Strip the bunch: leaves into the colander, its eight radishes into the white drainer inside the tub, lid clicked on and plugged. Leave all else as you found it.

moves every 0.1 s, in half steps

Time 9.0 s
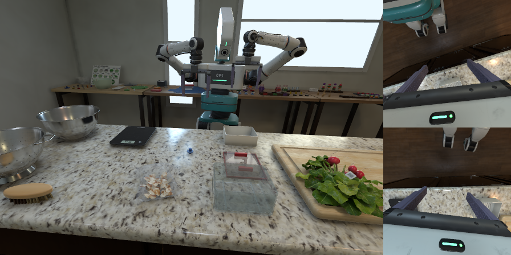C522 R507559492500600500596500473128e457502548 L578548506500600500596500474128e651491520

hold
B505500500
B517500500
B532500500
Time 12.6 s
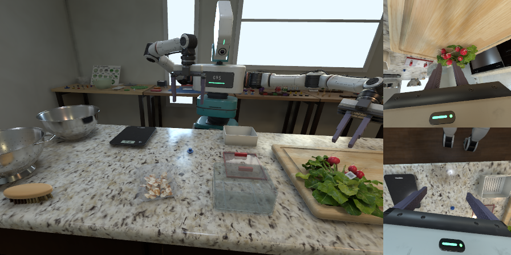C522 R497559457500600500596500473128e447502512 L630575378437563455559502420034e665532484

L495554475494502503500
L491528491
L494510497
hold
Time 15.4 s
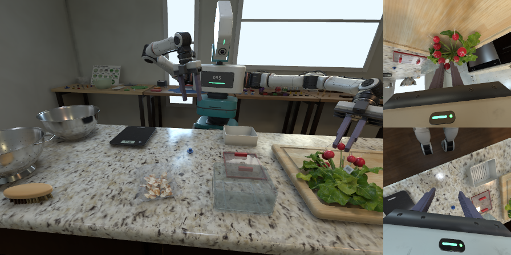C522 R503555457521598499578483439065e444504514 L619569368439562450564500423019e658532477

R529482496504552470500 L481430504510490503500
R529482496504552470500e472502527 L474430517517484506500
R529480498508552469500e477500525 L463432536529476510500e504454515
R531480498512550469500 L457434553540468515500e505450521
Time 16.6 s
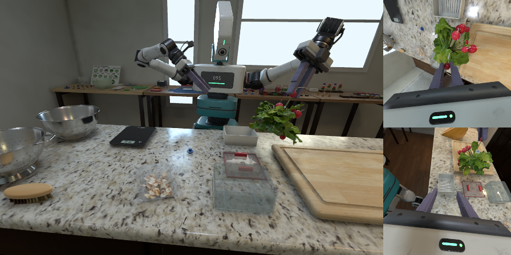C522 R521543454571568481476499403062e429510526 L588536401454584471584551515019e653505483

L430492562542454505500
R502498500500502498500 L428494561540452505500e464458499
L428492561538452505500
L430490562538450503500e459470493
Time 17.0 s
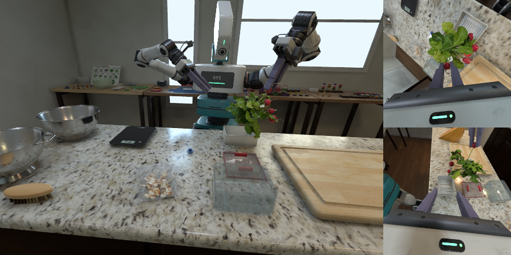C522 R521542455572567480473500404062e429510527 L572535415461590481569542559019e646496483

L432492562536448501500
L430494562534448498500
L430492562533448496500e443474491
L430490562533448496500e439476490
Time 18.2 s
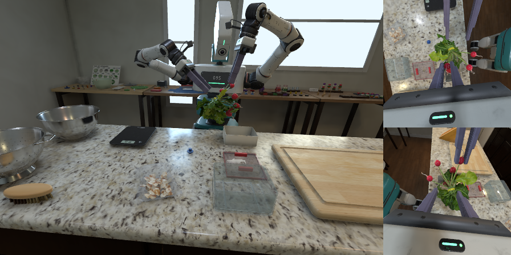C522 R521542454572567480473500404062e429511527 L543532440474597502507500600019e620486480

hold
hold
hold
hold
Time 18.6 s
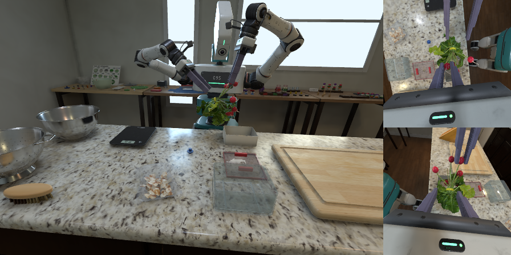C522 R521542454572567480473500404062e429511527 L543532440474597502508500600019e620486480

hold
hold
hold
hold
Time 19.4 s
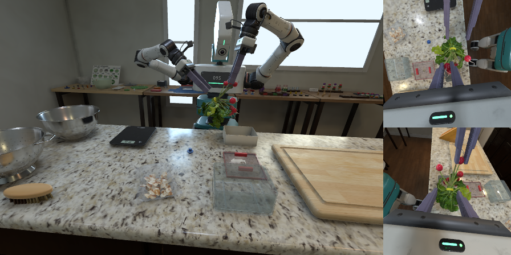C522 R521542454572567480473500404062e429511527 L543532440474597502508500600019e620486480

hold
hold
hold
hold
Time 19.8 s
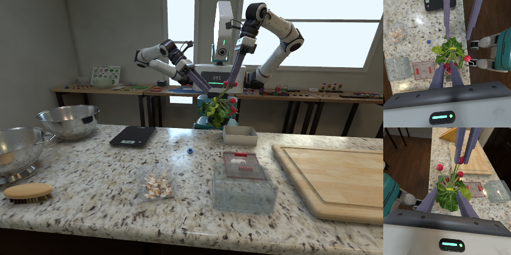C522 R521542454572567480473500404062e429511527 L543532440474597502508500600019e620486480

R503508492501494504494
R510516485503488510500
R517526476502482516500e542486453
R522534472502480518500e553488444
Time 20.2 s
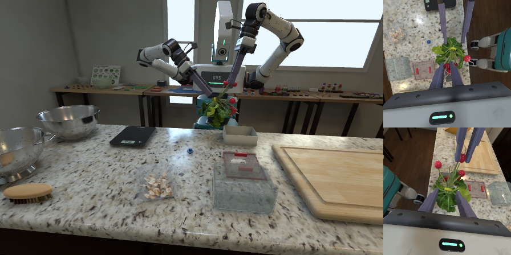C522 R524547451567573489484500401056e434509520 L543532440474597502508500600019e620485480

R531542480502486512496e544500451
R536548488501494506500e528508467
R533542494500498502494e517508480
R525530497
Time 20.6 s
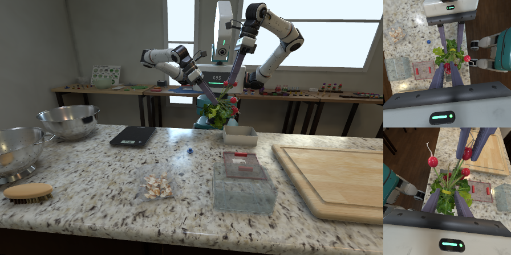C522 R531556448564576493489500401046e442510512 L543532440474597502508500600019e620485480

R514516498500500500494
hold
R500498500498500500494
hold
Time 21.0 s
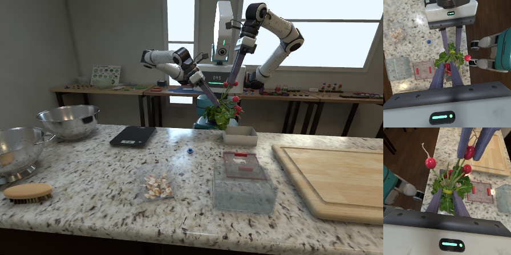C522 R532557448564576493489500401034e442511511 L543532440474597501507500600019e621485480

R500498500500500500494
R500500500
R500500500500500500494
hold
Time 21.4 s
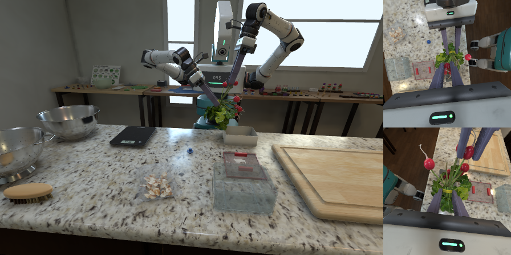C522 R532557448564576493489500401032e442511511 L543532440474597502508500600019e620485480

R500500500500500500494
hold
hold
R500500502500500500515
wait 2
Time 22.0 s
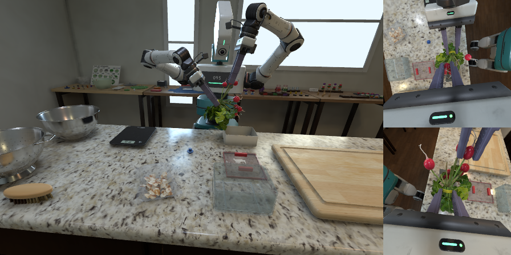C522 R532557448564576493489500401032e442511511 L543532440474597502508500600019e620485480

hold
hold
hold
hold
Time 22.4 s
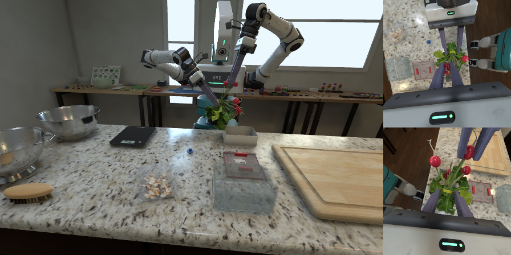C522 R532557448564576493489500401046e442511511 L543532440474597502508500600019e621485480

hold
R504502499
R510504499
R514508498500500500494
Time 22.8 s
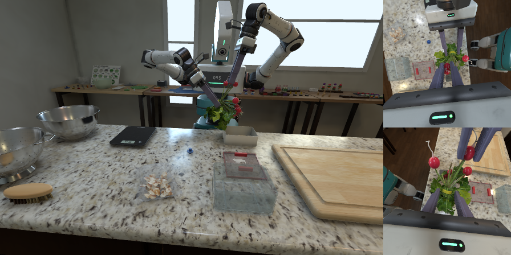C522 R534558448564576493489500401046e443511511 L543532440474597502508500600019e621485480

R516510498
R514510498
R508504499500500500494
hold
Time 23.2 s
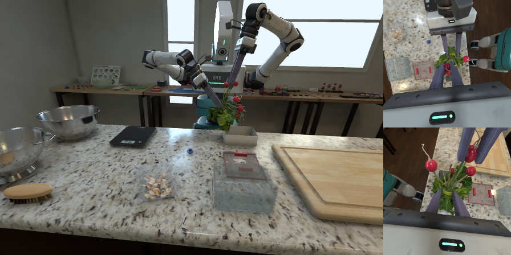C522 R536559447564576493489500401035e444511509 L543532440474597502508500600019e621485480

R500500500500500500494
hold
hold
hold
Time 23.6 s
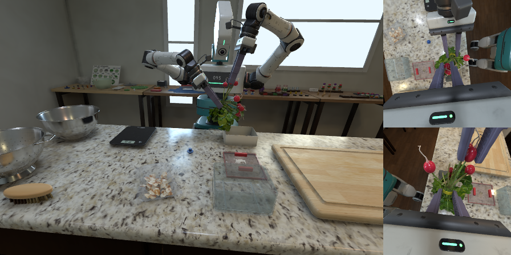C522 R536560447564577493489500401033e444511509 L543532440474597502508500600019e620485480

R500500500500500498494
L502494500
L504482497
R500500502 L513470492
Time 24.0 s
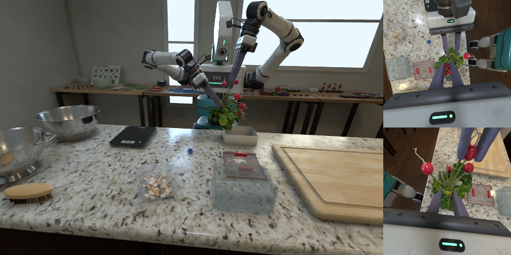C522 R536558447566575492489500401032e444511509 L544530440474597502508500600019e620485480

R499506504500500502504 L530468490
R498506502500500500500 L552480490498500500500
R488500498499500492500 L582510492496500498500
R472504498498500482500 L604528493497500496500e582516520
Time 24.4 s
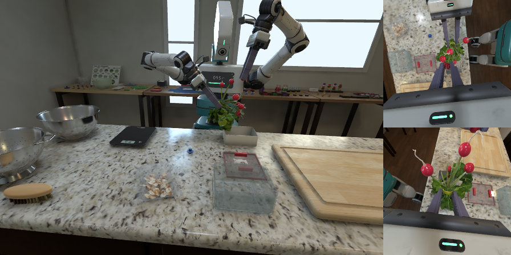C522 R534560447568573493489500401032e442513510 L558528438475597500507502600019e628487482

R454508498496502469500 L614538494497502494500e588522525
R438510498495502459500 L603552497495502493500
R426514497494500451500 L567580498495500493500
R422514496494500449500 L529606498495500493500
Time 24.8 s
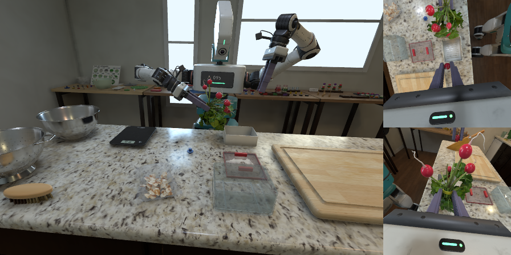C522 R520563447587548490488500401032e428531519 L577543437478598496508506599019e646494486

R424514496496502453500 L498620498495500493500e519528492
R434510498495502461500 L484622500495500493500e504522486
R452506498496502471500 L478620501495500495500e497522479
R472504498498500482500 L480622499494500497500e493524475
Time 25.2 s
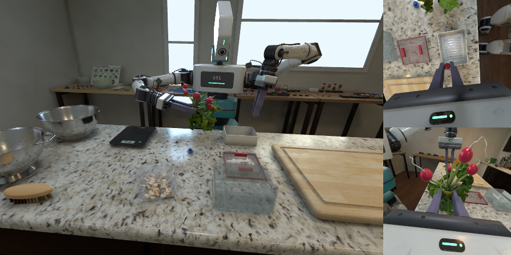C522 R507565446597522487486500401032e422547527 L573570437483598492509509599019e648500483

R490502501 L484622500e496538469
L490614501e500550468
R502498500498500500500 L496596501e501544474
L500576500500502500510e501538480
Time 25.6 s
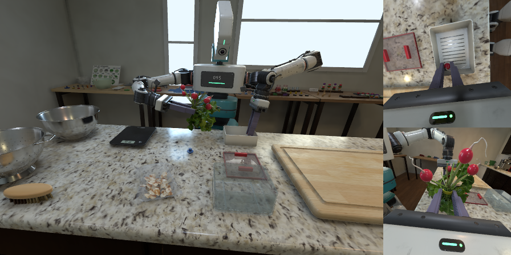C522 R506565446597521487487500401032e422548528 L571594437483598491509510599019e647509476

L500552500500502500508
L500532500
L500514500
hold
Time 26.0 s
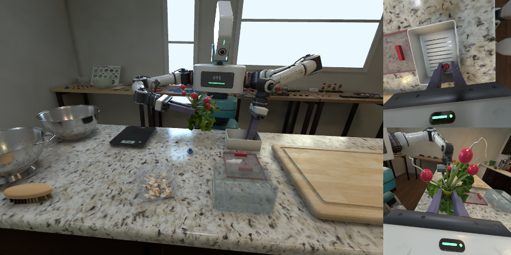C522 R506565446597521487487500401032e422548528 L571600437483598492510510599027e647513474

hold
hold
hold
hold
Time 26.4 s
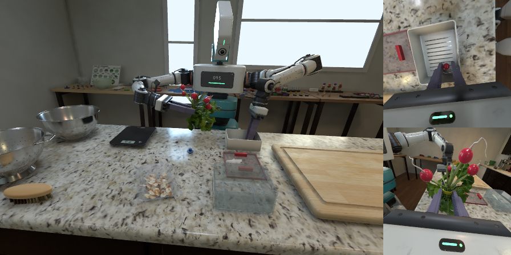C522 R506565446597521487487500401032e422548528 L571600437483598492510510599027e647513474

L500478500
L500454500500500500509
L496422503
L487396506498502500500
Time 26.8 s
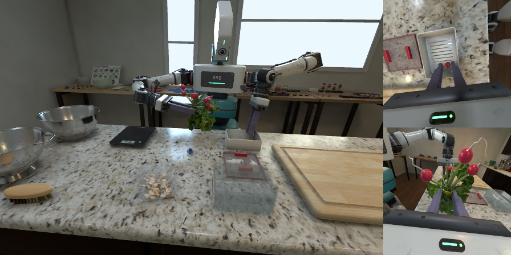C522 R506565446597521487487500401032e422548528 L570587437483598491510511599027e648510476

L462390517496506503500e482454514
L436394528493512505500e468448510
L421400534491514505500e459450505
L413408535491516507500e451452502
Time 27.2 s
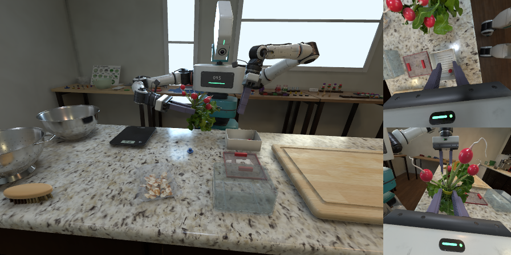C522 R506565446597521487487500401032e422548528 L556564443479597487518517597036e642499478

L405416534489516507500e443454503
L399422536489516507500e433456502
L391432537491518507500e427460501
L385442536491518509500e421464500
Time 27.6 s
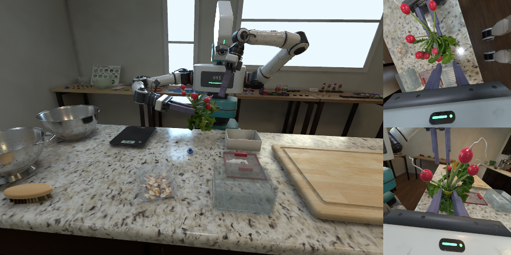C522 R506565446597521487487500401032e422548528 L533547451472594483530525592036e627489479

L381456535489516509500e415472501
L379466535489516509500e411478505
L379478533491516509500e411486505
L387486530491516509500e415492505
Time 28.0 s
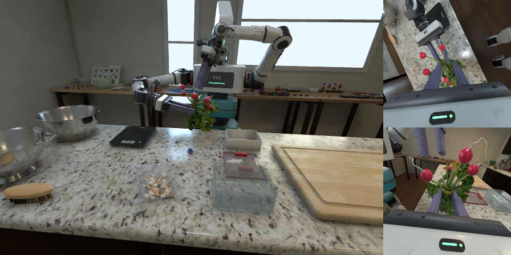C522 R506565446597521487487500401032e422548528 L506541459465591480539534586036e607484480

L413492521493512507500
L444496513495506505500
L475498507498504504500
L494498501
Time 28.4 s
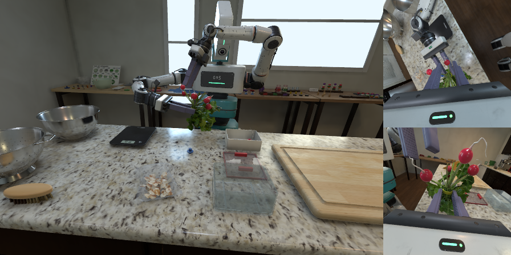C522 R506565446597521487487500401032e422548528 L495540462461590479542538582036e596484481

hold
hold
L499512496
L493524493
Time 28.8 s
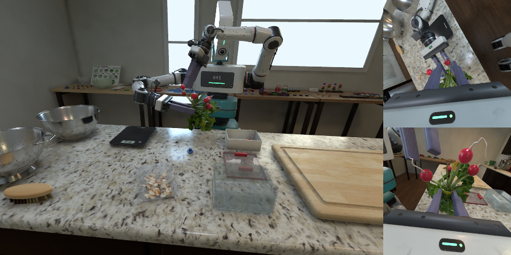C522 R506565446597521487487500401032e422548528 L495541461461590479542538582036e596484480

L489532493
L487534492500500500496
L489530493
L491524495
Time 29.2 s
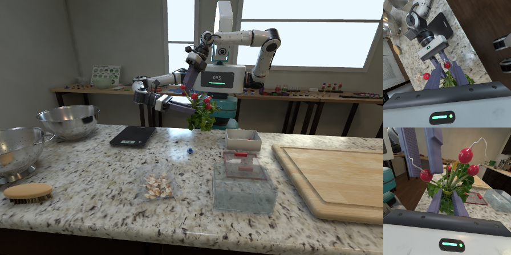C522 R506565446597521487487500401032e422548528 L492548459461590479542538583036e593487478

L494514497
hold
L500500500500500500496
hold
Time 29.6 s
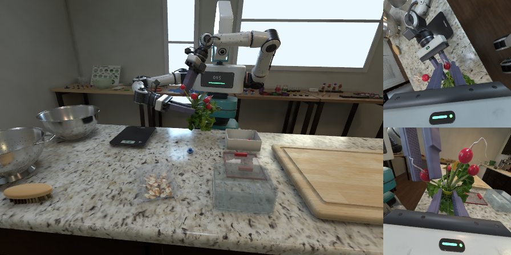C522 R506565446597521487487500401032e422548528 L492550459461590479542538583028e593487478

L500498502500500500496
hold
L500500500500500500496
hold
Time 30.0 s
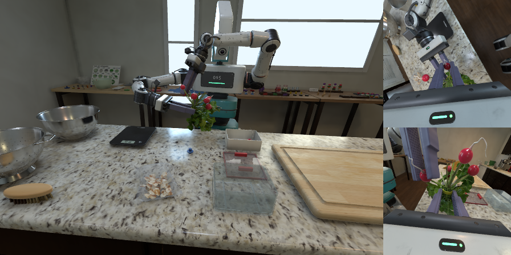C522 R506565446597521487487500401032e422548528 L492549459461590479542538583021e593487478

L500500500500500500496
hold
L500500500498500500496
hold
L500500500500500500500
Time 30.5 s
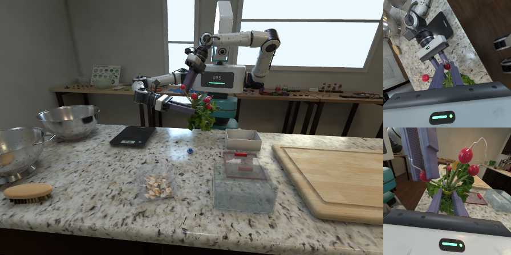C522 R506565446597521487487500401032e422548528 L492549459461590478542538582020e593487478

hold
hold
L493490509
L488478517e486488516
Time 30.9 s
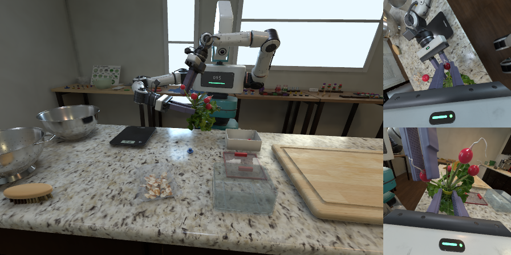C522 R506565446597520487487500401032e422548528 L491549460462590478542538583020e592487478

L496468514502498500500e496484516
L520464503504496501500
L561468478506490497500
L594474459507488495500
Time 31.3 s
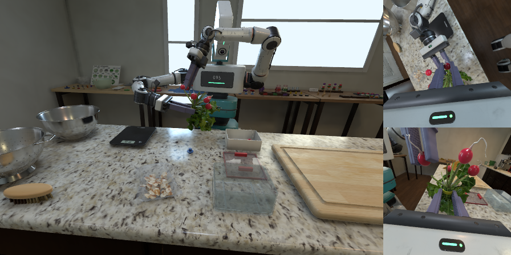C522 R506565446597520487487500401032e422548528 L497542459464591479539535585020e596484480

L609484451509486493500e580502492
L613496448509484491500e577506496
L613512448509484491500e577516494
L613526448509484493500e576522491
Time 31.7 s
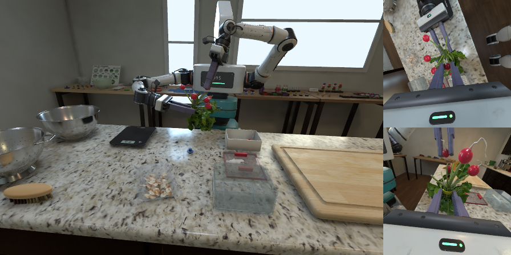C522 R506565446597521487487500401032e422548528 L521541448470594482530528591020e614486478

L609542449509486493500e572528491
L603554453509486493500e566532492
L598564456507486493500e561534494
L594570457507488493500e557538495
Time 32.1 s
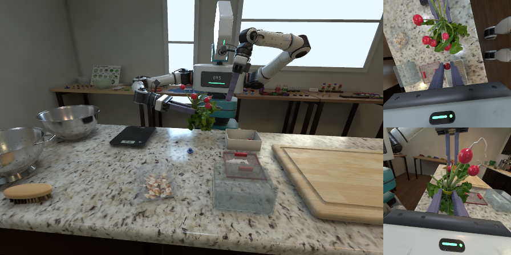C522 R506565446597520487487500401032e422548528 L545552437476596485521520596020e630494476

L590578459507488493500e551540494
L586582460507488495500e547540496
L577582465507490495500
L568576470505492495500
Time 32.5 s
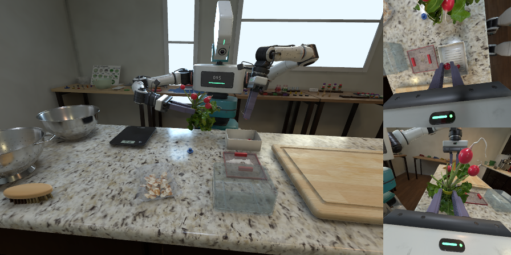C522 R506565446597521487487500401032e422548528 L564570429481597489514514598020e641503475

L551556476502494496500
L532536484502494498500
L515518492
hold
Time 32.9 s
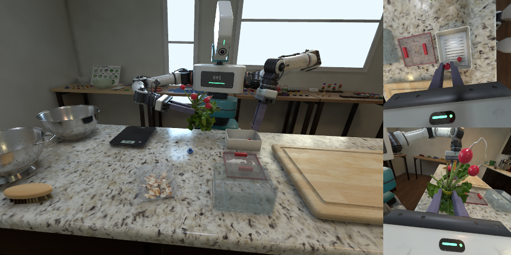C522 R506565446597521487487500401032e422548528 L572580425483598490510512599020e645508475

hold
hold
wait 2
L500498502
hold
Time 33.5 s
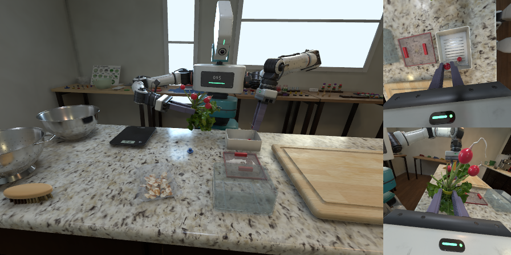C522 R506565446597521487487500401032e422548528 L572579425483598490510512599020e645508475

hold
hold
L500514500
L500530500
L500552498
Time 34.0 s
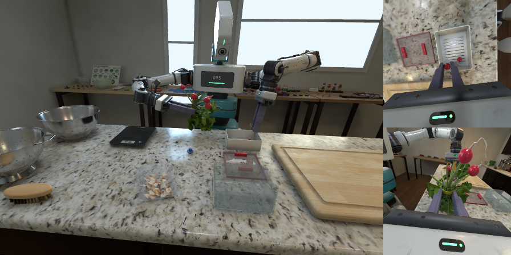C522 R506565446597521487487500401032e422548528 L572583425483598490510512599020e645509474

L500566498e495516489
L500564500
L500554500498500500510
L500542502500500500508
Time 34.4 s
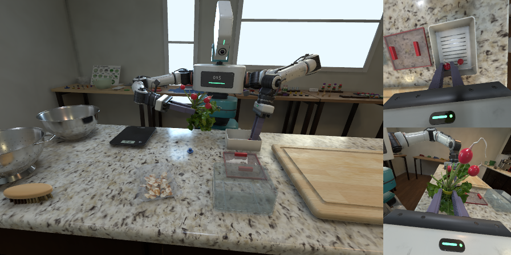C522 R506565446597521487487500401032e422548528 L572596425483598490510512599020e644513472

L500526500
L500514500
L500504500
hold
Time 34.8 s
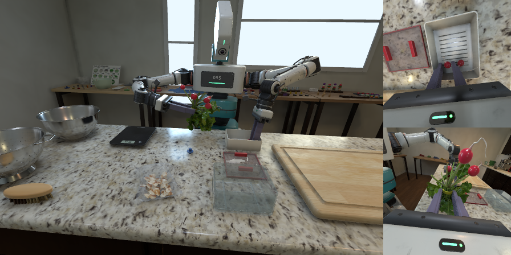C522 R506565446597521487487500401032e422548528 L572600425483598490510512599028e644514471

hold
hold
hold
hold
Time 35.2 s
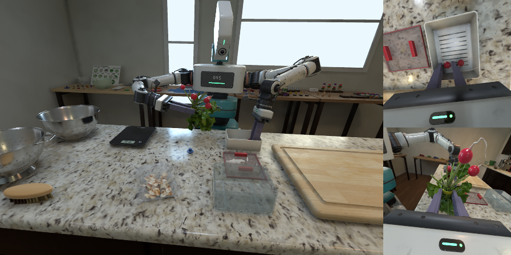C522 R506565446597521487487500401032e422548528 L572600425483598490510512599028e644514471

hold
hold
hold
hold
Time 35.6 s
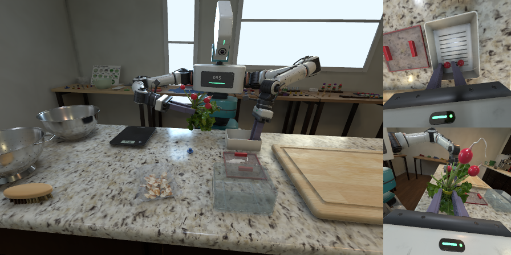C522 R506565446597521487487500401032e422548528 L572600425483598490510512599028e644514471

R500498500496498503500 L500480500
R498498500491496509500 L500456500500500500511
R498500500486494516500 L498424502
R498500498481494522500 L489402505502498500500e494464513
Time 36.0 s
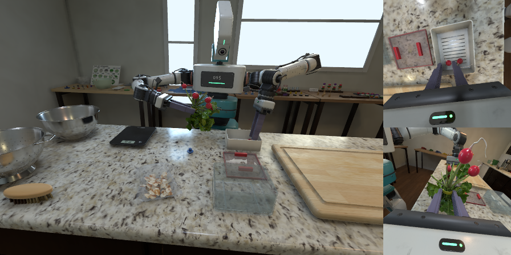C522 R506565446595529488491491401032e422546527 L571588425483598490510512599039e645512473

R498498498477492523500 L467390508509494505500e473456505
R498500500477492523500 L442392515517492508500e454460494
R498502500479492524500 L425398519521490511500e441466488
R496500498477492525500e502468496 L415404521523488513500e435472486
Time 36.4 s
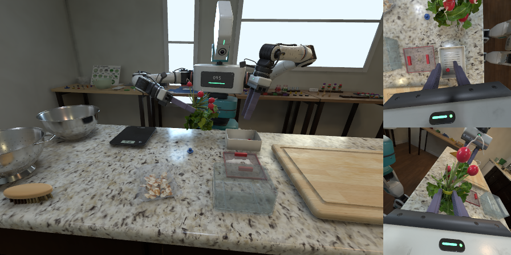C522 R505566446589544488501473404032e423541526 L558564429476597501503499600039e636503472

R498496498477492523500 L406410524523488513500e427474485
R498496498479492522500 L402418526523488513500e421478486
R498500498484494518500 L396426527523488513500e419484488
R498500498491496511500 L392434529521488513500e414488491
